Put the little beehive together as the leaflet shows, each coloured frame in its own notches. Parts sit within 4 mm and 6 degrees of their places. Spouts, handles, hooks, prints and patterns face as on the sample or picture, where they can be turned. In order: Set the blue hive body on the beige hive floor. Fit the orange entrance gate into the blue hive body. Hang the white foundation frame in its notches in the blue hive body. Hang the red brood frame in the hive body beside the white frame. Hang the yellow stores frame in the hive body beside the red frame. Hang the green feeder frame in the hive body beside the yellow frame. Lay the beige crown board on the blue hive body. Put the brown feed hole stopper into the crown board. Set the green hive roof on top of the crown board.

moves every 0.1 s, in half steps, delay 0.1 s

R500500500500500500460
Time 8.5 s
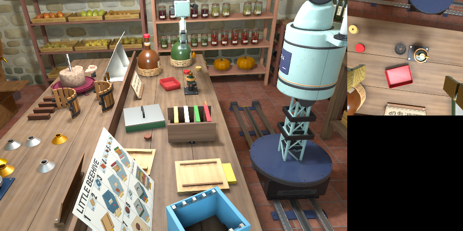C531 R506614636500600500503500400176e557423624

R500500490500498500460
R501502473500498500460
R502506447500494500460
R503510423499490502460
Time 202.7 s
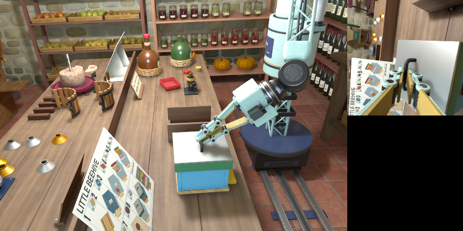C531 R520636438420560495560580502008e613498517

R500500500500500500511
hold
hold
hold
hold
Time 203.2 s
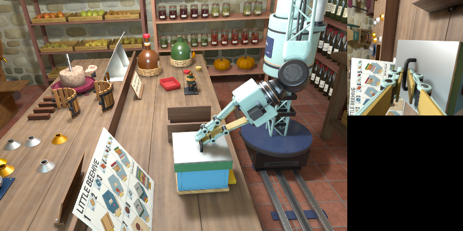C531 R520636438420560495560580502019e613498517

hold
R503500500
R513492500
R524482502
R539468503
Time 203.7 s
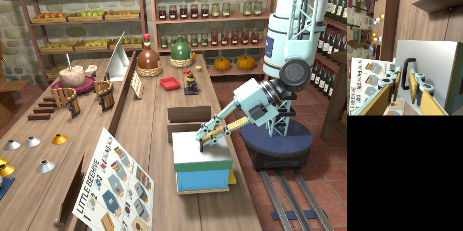C531 R521635438420560495560580502019e613498517

R546460504
R549448503
R546438504
R540440504
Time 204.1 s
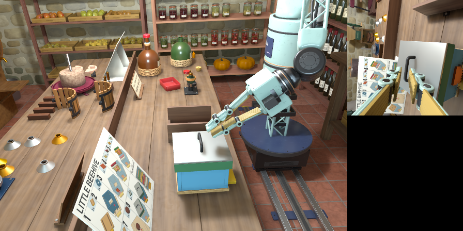C531 R532624439420559494559580502019e621485519

R535448505
R523462503
R517474501
R508488499
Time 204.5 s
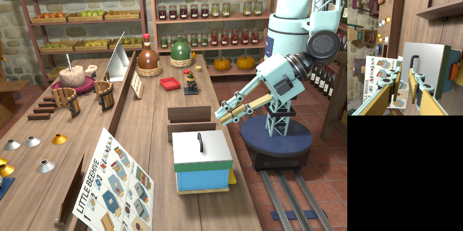C531 R537616440420560494560580502019e625479521

hold
hold
hold
hold
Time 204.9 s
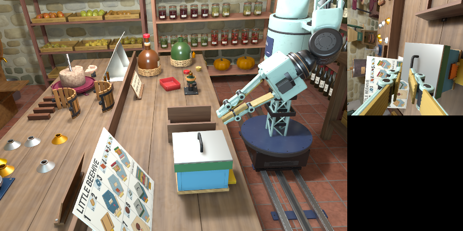C531 R538615439420560495560580502019e626478521

hold
hold
hold
hold
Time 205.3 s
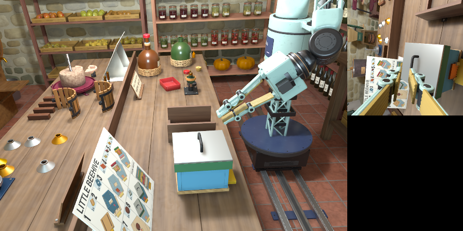C531 R538615439420560495560580502019e626478521

hold
hold
hold
hold
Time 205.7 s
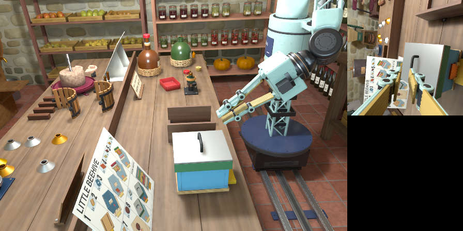C531 R538615439420560495560580502019e626478521

done
